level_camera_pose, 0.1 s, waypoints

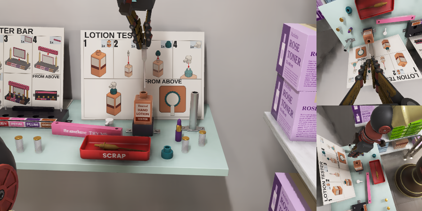R -37 191 952, 12 86 50, -98 0 22, 11. Camera 487, 1 38 92, 100 -2 0
R491548488512586550402500522011

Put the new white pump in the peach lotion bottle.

R491558488512585551403500522000
